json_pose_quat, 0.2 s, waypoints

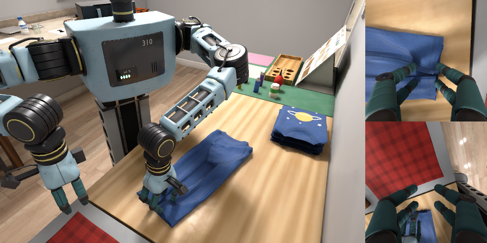R 366 -298 141, 0 1 -100, -100 -6 0, 30, tips 18 -23 131, 19 23 131, -19 24 131, -19 -23 131. L 412 -97 27, 0 0 -100, 24 -97 0, 32, tips 19 24 131, 19 -24 131, -19 -24 131, -19 24 131. Base. Camera 771 -265 584, -68 45 -58, 55 83 0
{"right": {"position": [0.366, -0.298, 0.141], "rotation": [0.001, -0.729, 0.684, 0.003], "gripper": 0.030, "thumb": [0.018, -0.023, 0.131], "index": [0.019, 0.023, 0.131], "middle": [-0.019, 0.024, 0.131], "ring": [-0.019, -0.023, 0.131]}, "left": {"position": [0.412, -0.097, 0.027], "rotation": [0.001, -0.993, -0.120, 0.001], "gripper": 0.032, "thumb": [0.019, 0.024, 0.131], "index": [0.019, -0.024, 0.131], "middle": [-0.019, -0.024, 0.131], "ring": [-0.019, 0.024, 0.131]}, "base": [0.000, 0.000, 0.000]}

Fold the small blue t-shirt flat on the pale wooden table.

{"right": {"ring": [-0.019, -0.024, 0.131]}, "left": {"position": [0.412, -0.096, 0.013]}, "base": [0.000, 0.000, -0.001]}
